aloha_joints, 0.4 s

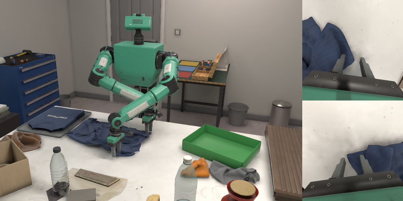R joints 82 -16 -116 87 -97 67 24, 372 207 827, -1 -1 -100, 99 -13 -1, 42. L joints 83 18 -113 63 -84 64 -51, 705 134 827, 0 0 -100, 99 -11 0, 43. Torso joints 689. Base. Camera 1966 801 1687, -88 -32 -35, -35 94 2
[1.454, 0.318, -1.977, 1.108, -1.466, 1.123, -0.895, 0.39, 1.428, -0.278, -2.017, 1.520, -1.694, 1.167, 0.411, 0.38, 0.689, 0.000, 0.000, 0.000]

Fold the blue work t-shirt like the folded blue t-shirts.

[1.442, 0.313, -1.978, 1.096, -1.470, 1.116, -0.899, 0.39, 1.420, -0.281, -2.023, 1.510, -1.697, 1.162, 0.407, 0.38, 0.689, 0.000, 0.000, 0.000]
